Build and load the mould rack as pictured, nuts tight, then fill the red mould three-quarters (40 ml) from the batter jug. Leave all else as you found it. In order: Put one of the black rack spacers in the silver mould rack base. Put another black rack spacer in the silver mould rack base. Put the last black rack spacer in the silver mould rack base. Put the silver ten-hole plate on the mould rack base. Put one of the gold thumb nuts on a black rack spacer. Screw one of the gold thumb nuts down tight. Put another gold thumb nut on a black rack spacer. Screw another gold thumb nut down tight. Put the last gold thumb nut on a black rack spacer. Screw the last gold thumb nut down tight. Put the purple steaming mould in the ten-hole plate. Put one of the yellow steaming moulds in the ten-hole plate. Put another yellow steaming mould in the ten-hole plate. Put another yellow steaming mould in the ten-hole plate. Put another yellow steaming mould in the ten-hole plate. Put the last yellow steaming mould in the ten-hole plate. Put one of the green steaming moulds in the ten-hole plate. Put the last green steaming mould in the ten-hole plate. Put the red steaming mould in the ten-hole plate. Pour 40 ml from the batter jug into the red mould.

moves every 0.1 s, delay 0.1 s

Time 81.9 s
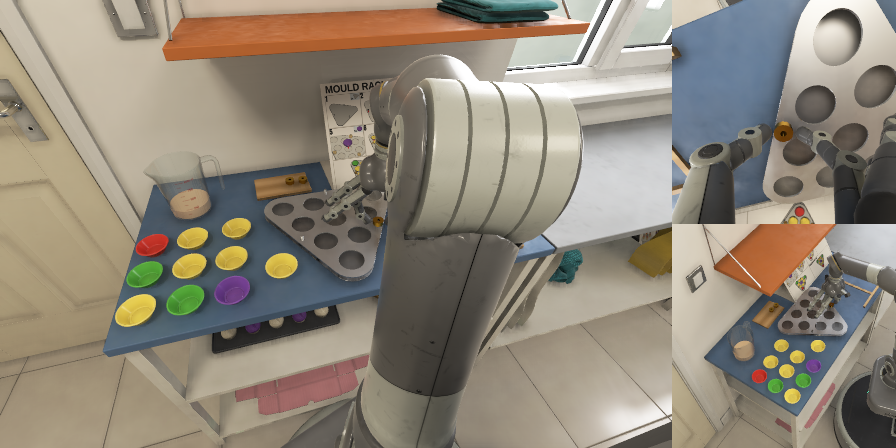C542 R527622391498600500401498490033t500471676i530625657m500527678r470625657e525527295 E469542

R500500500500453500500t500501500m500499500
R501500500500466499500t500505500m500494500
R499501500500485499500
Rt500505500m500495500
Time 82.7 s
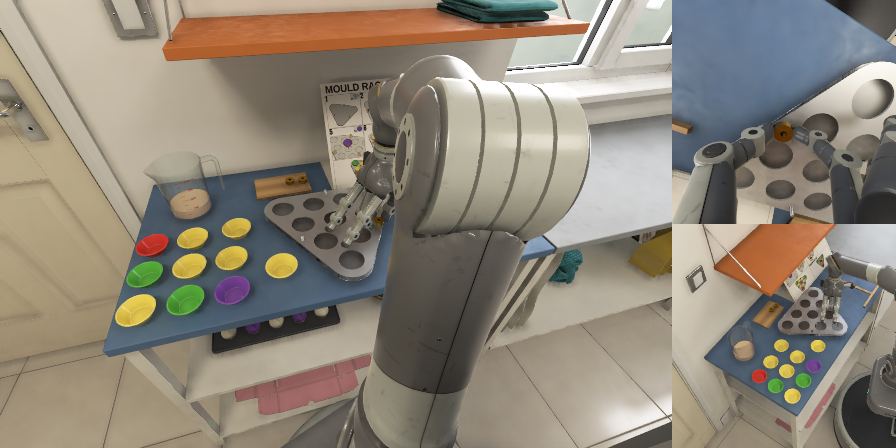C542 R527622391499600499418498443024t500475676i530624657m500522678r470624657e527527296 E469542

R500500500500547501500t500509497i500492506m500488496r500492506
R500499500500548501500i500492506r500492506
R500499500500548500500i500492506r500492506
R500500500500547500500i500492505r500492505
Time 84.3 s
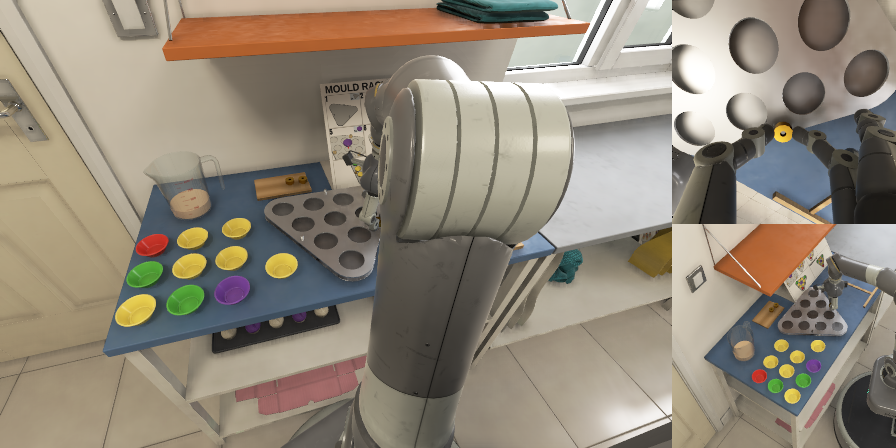C542 R528622391501600502565498576022t500475676i530600675m500520678r470600675e524527295 E469542

R500499500500547500500
R500499500500547500500
R500500500500547500500
R500499500500548500500
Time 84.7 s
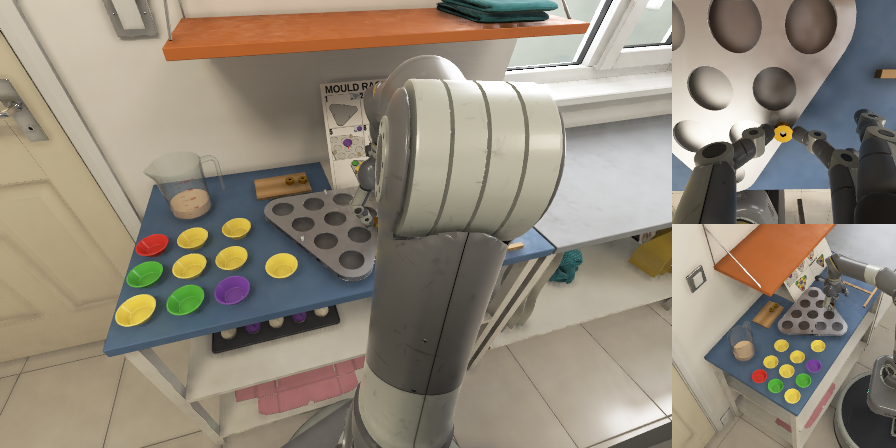C542 R528622391502600500600498505022t500475676i530600675m500520678r470600675e523527296 E469542

R500499501500549500500
R500499501500549500500e503501501
R500499500501549500500
R500499500501550500500
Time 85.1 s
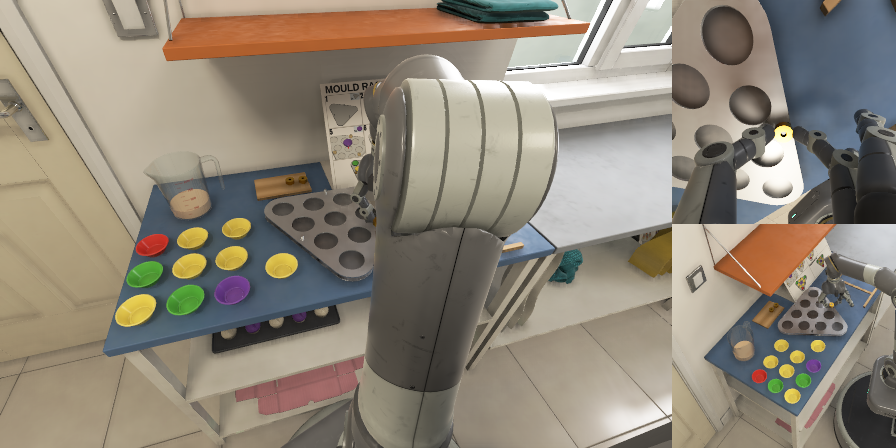C542 R528622391501600498576498435022t500476676i530600675m500521678r470600675e523527296 E469542

R500499500500550500500
R500499500500549500500
R500499500500549500500
R500499500500543500500t500505498m500492497
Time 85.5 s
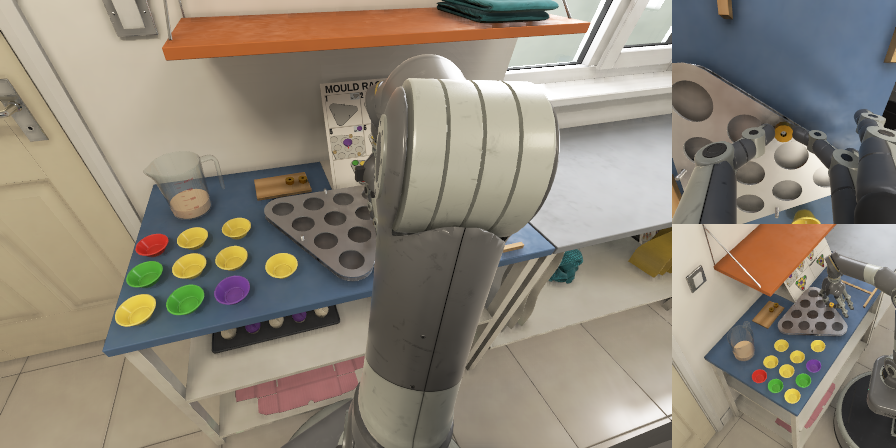C542 R527622390500600498511498401022t500476676i530600675m500521678r470600675e523527296 E469542

R500499500500524500500t500501500m500498500
R500498500t500499500m500501500
Rt500498500m500502500
Rt500497500m500503500
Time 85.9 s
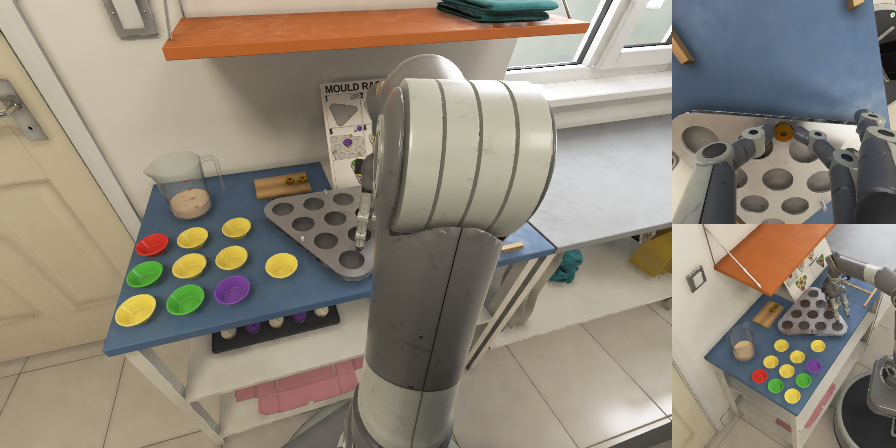C542 R527622391499600498479498402024t500475676i530600675m500522679r470600675e523527297 E469542

Rt500496500m500503500
Rt500497500i500503498m500504500r500503498
Rt500499500i500513492r500513492
R500500500500498500500i500519487r500519488
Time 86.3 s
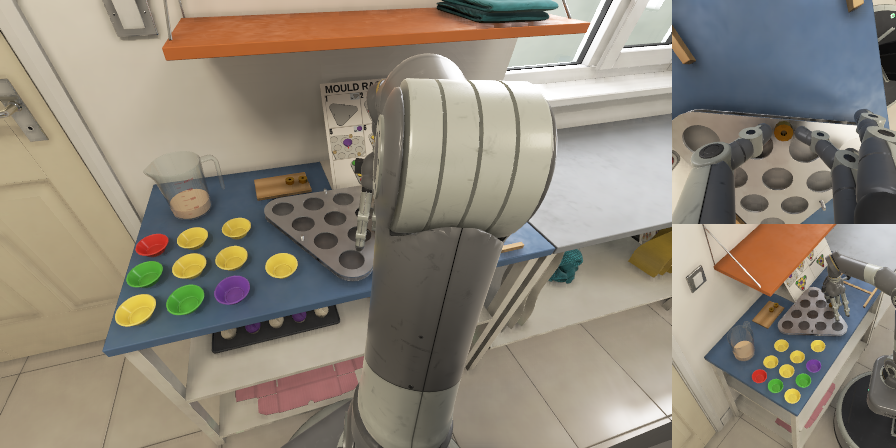C542 R527622391499600498480498402031t500471676i530600675m500526679r470600675e523527296 E469542

R500500500500481500500i500518487r500518487
R500500500500461500500i500512490r500511491
R501500500500452500500i500508494r500508493
R501500500500451500500
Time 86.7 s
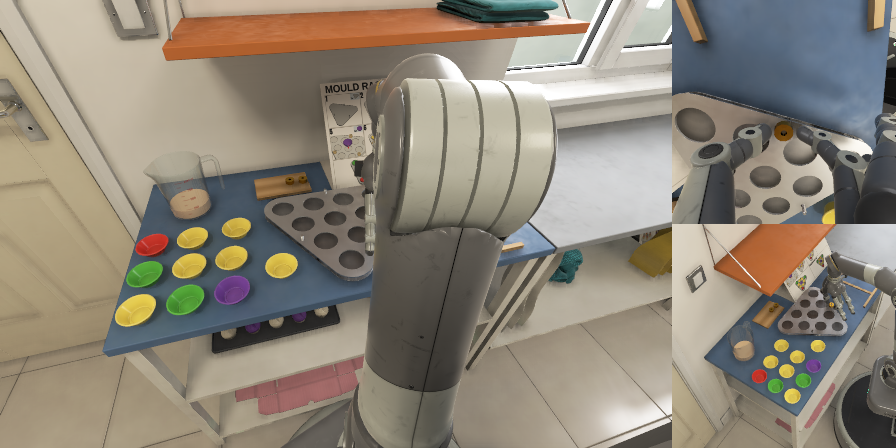C542 R527622391500600498519498402033t500471676i530621660m500527679r470620661e523527297 E469542

R500500500500451500500i500503498
R499500500500451500500
R500500500500451500500r500501499
R500500500500450500500
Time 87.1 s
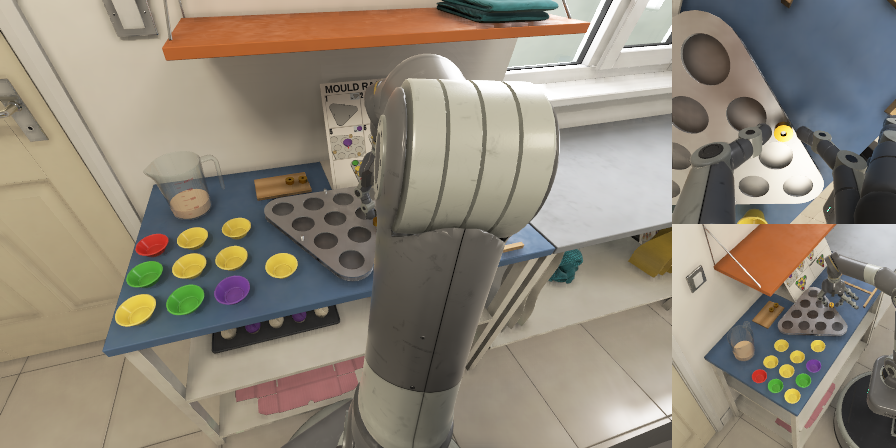C542 R528622391502600499581498442033t500471676i530625657m500527679r470624658e523527296 E469542

R500500500500451500500
R500500500500453500500
R500500500500453500500
R500500500500453500500
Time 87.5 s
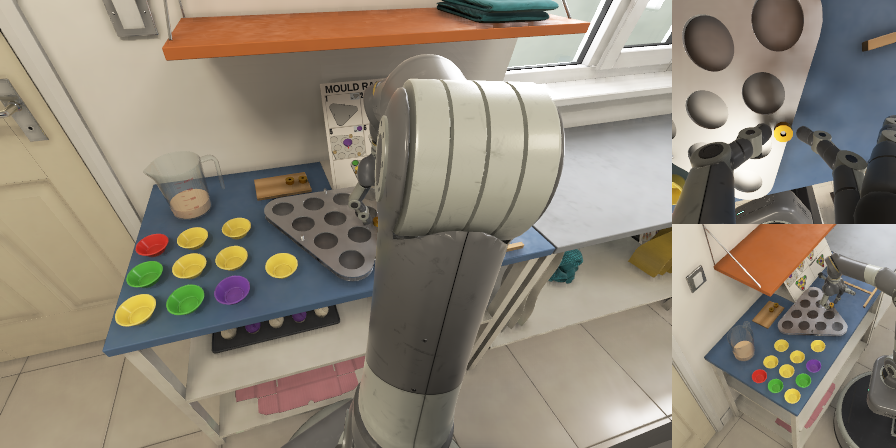C542 R528622391502600500600498504033t500471676i530625657m500527679r470624657e523527295 E469542

R500500500500453500500
R500500500500453500500
R500500500500453500500
R500500500500453500500
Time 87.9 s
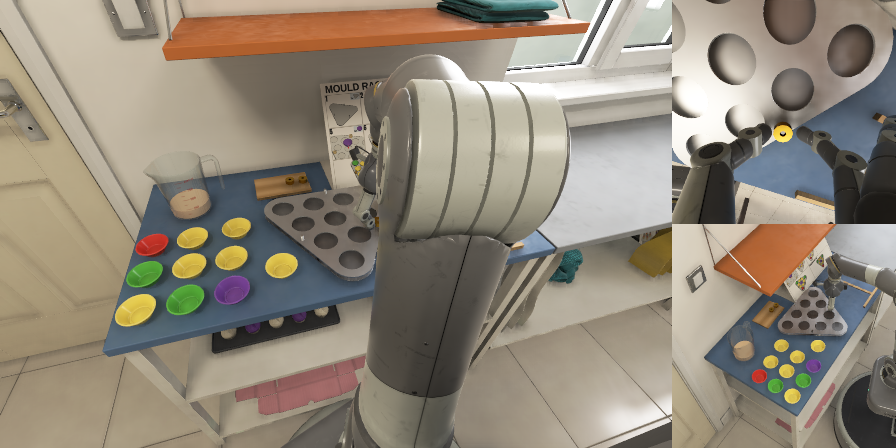C542 R528622391501600502565498576033t500471676i530625657m500527679r470624657e523527294 E469542

R500500500500454500500
R500500500500454500500
R500500500500453500500e505500500
R500499500500453500500
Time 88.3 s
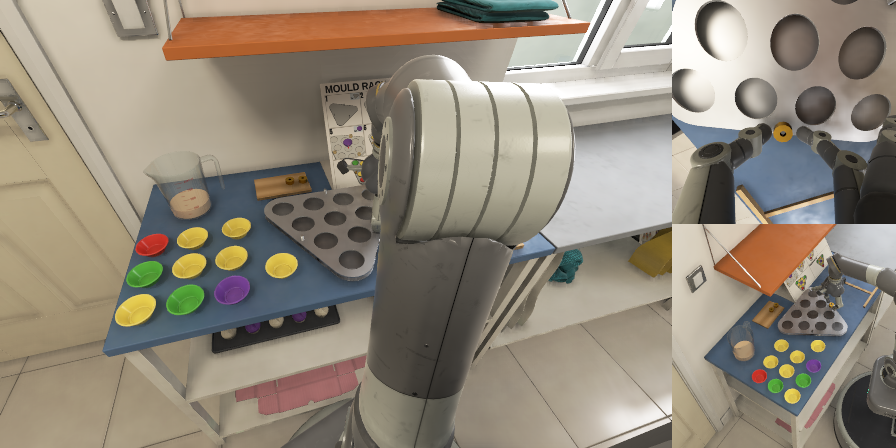C542 R527622391500600502508498600033t500471676i530625657m500527679r470624657e524526294 E469542

R501499500500454500500
R499500500500453500500
R499501500500453499500
R500500500500453499500
